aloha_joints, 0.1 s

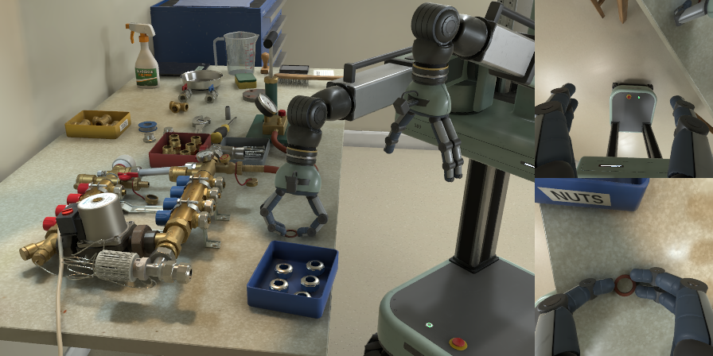R joints -10 91 204 5 -75 56, 729 -32 760, 26 13 -96, 67 -74 8, 22, tips 0 -20 127, 12 16 130, -12 21 128. L joints -6 111 114 0 -111 96, 546 116 929, 0 0 -100, 0 -100 0, 126, tips 0 75 145, 12 -74 147, -12 -74 147. Torso joints 472. Camera 1353 737 1361, -54 -73 -43, -80 60 -1
[-0.108, 1.938, 0.114, 0.000, -1.938, 1.679, 1.00, 0.000, 0.075, 0.145, 0.012, -0.074, 0.147, -0.012, -0.074, 0.147, -0.170, 1.590, 0.204, 0.088, -1.306, 0.981, 0.17, 0.000, -0.020, 0.127, 0.012, 0.016, 0.130, -0.012, 0.021, 0.128, 0.472]

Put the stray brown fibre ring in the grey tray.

[-0.107, 1.938, 0.114, 0.000, -1.938, 1.679, 1.00, 0.000, 0.075, 0.145, 0.012, -0.074, 0.147, -0.012, -0.074, 0.147, -0.174, 1.606, 0.213, 0.069, -1.362, 1.026, 0.23, 0.000, -0.024, 0.128, 0.012, 0.019, 0.130, -0.012, 0.025, 0.129, 0.472]
